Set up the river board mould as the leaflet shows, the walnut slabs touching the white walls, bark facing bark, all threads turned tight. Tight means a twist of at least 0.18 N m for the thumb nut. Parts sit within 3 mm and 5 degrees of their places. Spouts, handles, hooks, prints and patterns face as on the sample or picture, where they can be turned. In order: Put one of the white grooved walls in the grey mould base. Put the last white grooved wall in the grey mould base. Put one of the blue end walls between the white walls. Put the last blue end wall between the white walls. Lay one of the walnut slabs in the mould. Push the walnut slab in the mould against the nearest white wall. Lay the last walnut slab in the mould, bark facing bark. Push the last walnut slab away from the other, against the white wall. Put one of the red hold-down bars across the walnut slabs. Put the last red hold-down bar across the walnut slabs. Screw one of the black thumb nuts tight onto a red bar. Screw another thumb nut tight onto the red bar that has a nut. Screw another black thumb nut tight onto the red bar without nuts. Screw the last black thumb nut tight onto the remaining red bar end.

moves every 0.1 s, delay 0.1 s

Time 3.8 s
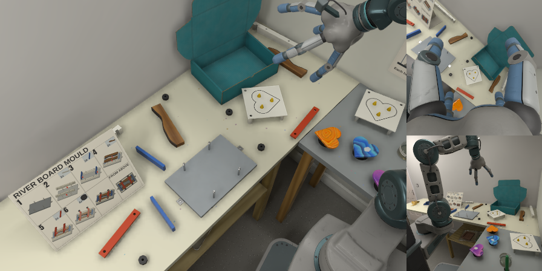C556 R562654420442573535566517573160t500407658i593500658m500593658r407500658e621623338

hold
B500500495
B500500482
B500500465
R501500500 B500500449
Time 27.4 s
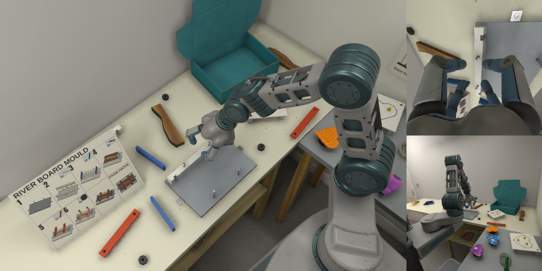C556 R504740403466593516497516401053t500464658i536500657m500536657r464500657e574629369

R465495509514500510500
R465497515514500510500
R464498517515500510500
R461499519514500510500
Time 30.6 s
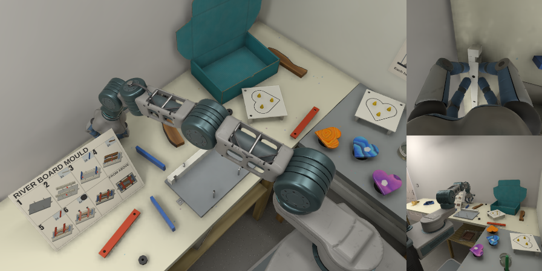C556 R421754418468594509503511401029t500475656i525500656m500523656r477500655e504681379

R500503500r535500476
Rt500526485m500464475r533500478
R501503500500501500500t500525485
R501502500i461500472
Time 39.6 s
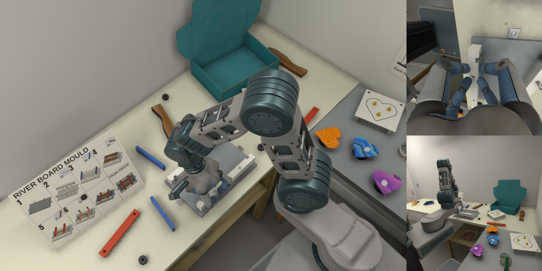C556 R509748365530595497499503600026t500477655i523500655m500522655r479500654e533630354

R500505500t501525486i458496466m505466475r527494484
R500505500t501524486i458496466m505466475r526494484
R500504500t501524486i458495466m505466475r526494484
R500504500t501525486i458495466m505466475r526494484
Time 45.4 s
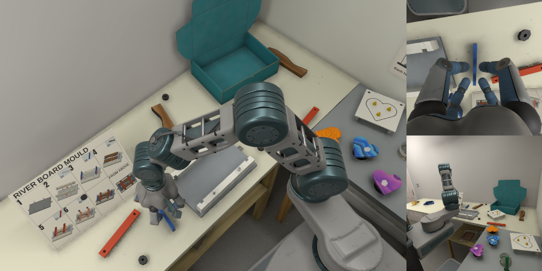C556 R472747352500600500401500513035t500473657i527500657m500527657r473500658e530637353

R500521500500501501500t500506500i494500500m500494500r506500500
R500517500t500504499i496500498m500496498r504500498
R500511500t500512494i481500491m500481491r519500491
R500506500t500504500i496500500m500496500r505500500
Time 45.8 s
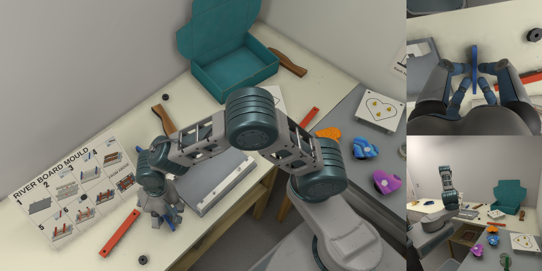C556 R472754352500600500401500514026t500478657i523500656m500523656r477500657e526640353

Rt500501502i500500502m500500502r500500502
Rt500502499i494500497m500494497r507500497
Rt500515490i476500484m500476484r524500484
Rt500524483i463500471m500463471r537500471
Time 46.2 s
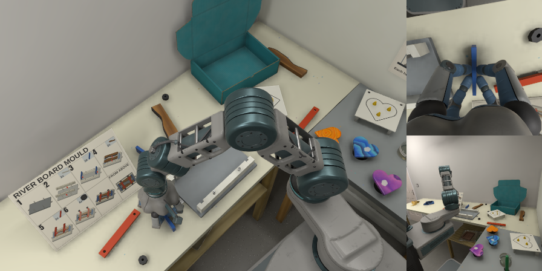C556 R472755352499600500401499514018t500481656i519500656m500518656r482500656e525641353

R500498500t500522485i466500474m500466474r535500473
R500490500t500520487i468500476
R502481501501499500500r533500474
R508472506501497501500
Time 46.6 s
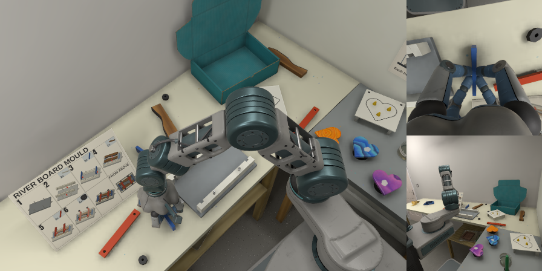C556 R472753353499600500401499514012t500484653i515500653m500515653r485500654e526640353

R516468513501495501500
R526476521501494501500
R532488526502493501500
R533496528502494501500
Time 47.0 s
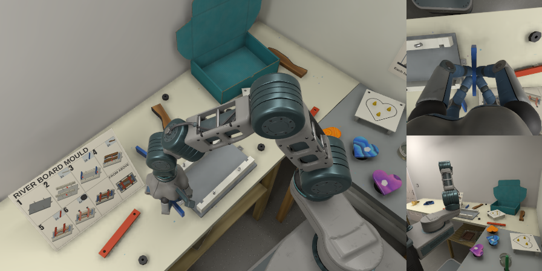C556 R480742359497600502400497507012t500484653i515500653m500515653r485500654e537634355

R529500525501495501500
R520503517501497500500
R512504509
R505503504
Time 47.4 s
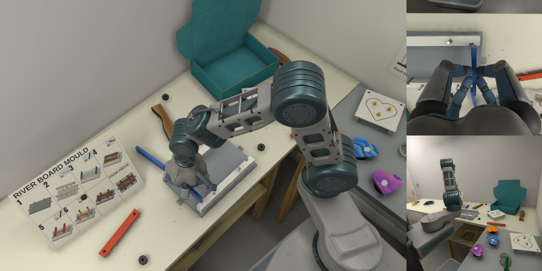C556 R490742369496600504400496500012t500484653i515500653m500515653r485500654e547631359

hold
R500500500500499500500
hold
R500500499500500500500
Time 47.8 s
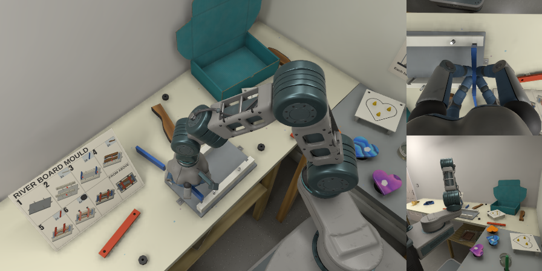C556 R491743370496600504400496500012t500484653i515500653m500515653r485500654e548631360

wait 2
R499500500500501500500
R499502501501501500500
R499504501
R500505499
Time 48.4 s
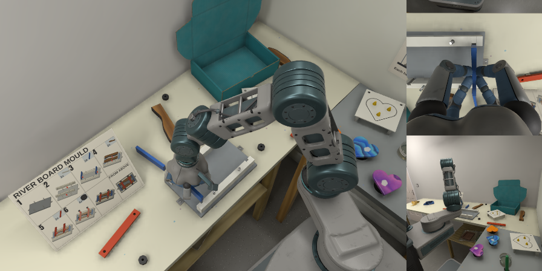C556 R491743369496600504400496501012t500484653i515500653m500515653r485500654e547631360

R501504499
R501504499499500500500
R501504499498501499500
R500505500498501498500
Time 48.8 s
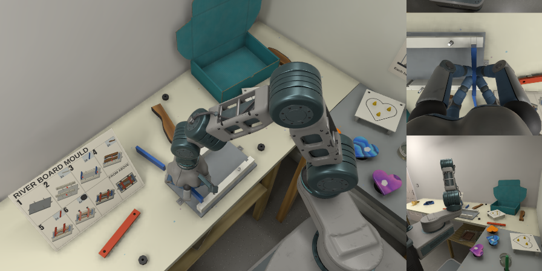C556 R491745369496600504400496501012t500484653i515500653m500515653r485500654e546631360

R499505501498500498500
R499505501498499498500t500519488i468501476r534501473
R500505501
R500506500
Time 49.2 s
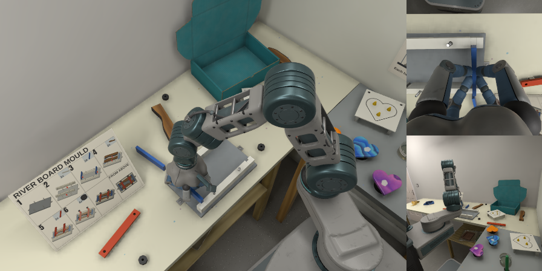C556 R491748369499600501400499501012t500484653i515500653m500515653r485500654e543633361

R500505500
R500505500
R500505500
R500505500
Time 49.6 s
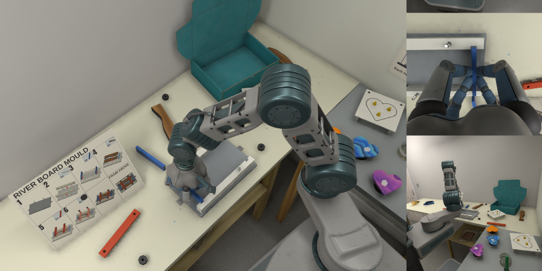C556 R491750369499600501400499501012t500484653i515500653m500515653r485500654e542634361

R500505500
R500505500
R500505500
R500505500
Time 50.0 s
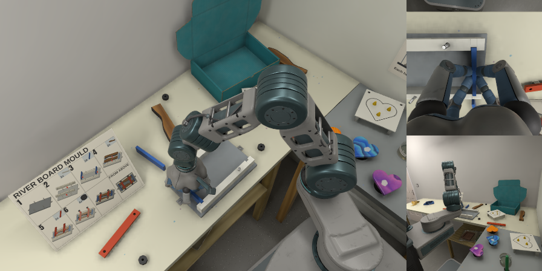C556 R491752369499600501400499501012t500484653i515500653m500515653r485500654e540635361

hold
R500500500
hold
hold
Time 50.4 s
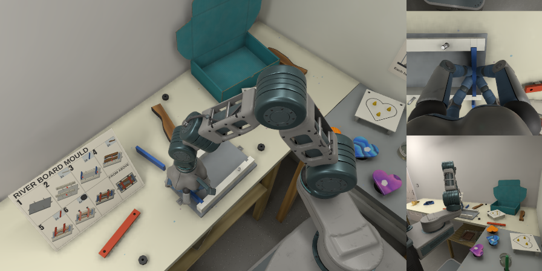C556 R491753369499600501400499501012t500484653i515500653m500515653r485500654e540635361

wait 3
Rt500518490i469501478m499468476r533501475
Rt500509496i484501491m500483491r517501490
Rt500499500i501500500m500501500r499500500
Rt500498500i502500500m500502500r498500500
Rt500496500i504500500m500504500r496500500
Rt500491501i509500501m500509501r491500501
R500499500t500487503i513500503m500513503r487500503
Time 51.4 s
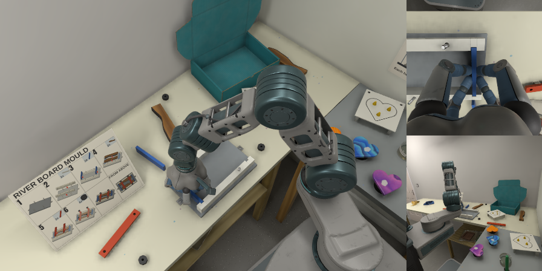C556 R491753369499600501400499501017t500481654i518500654m500518654r482500654e540635361

R500490500i513500503m500513503r487500503
R500479502501500501500t500496502i506500502m500506502r494500502
R500468507503499506500t500506498i491500497m500490497r510500497
R500464514506498511500t500503501i498500501m500497501r503500501
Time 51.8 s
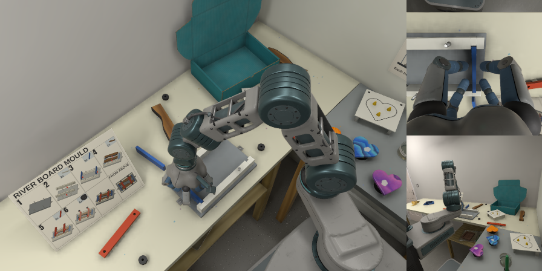C556 R491748370499600502400499501042t500469657i530500656m500531657r469500657e543633361

R499474526509498513500t500501500i498500500m500497500r503500500
R495488535511497513500t500512495i484500493m500483492r517500492
R486497541510497511500t500499500i502500500m500501500r499500500
R478499542508497508500t500505498i492500497m500492497r509500496
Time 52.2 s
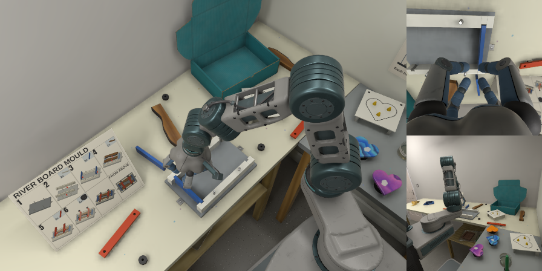C556 R490738378483598510401483497033t500473657i526500656m500525656r475500657e556628361

R469500538503497501500t500493504i509500505m500510505r490500505
R463500533497496493500t500496502
R459500524493496488500
R459501517491497487500m500504501r496500501
